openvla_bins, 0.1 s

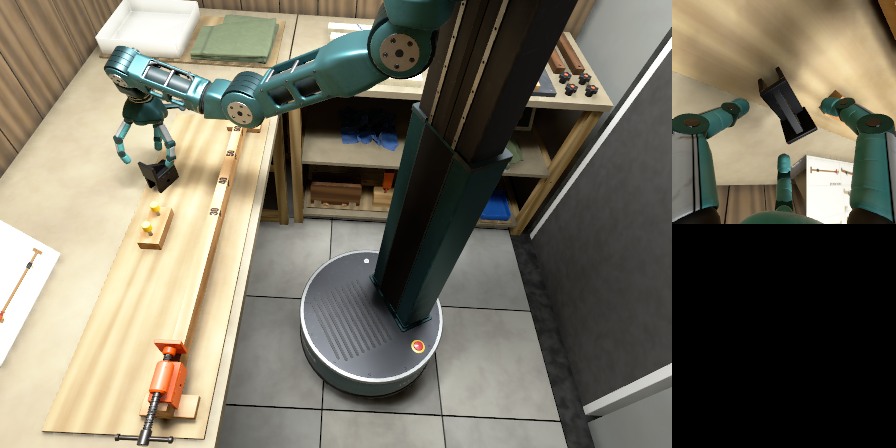R -464 -175 1040, -12 82 56, 5 57 -82, 95, tips 0 -54 153, 49 28 153, -49 28 153. Base. Camera 843, 5 -61 -79

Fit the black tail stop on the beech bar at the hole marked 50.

127 134 136 128 128 128 132 128 128 128 126 127 128 130 127 128 128 128 128
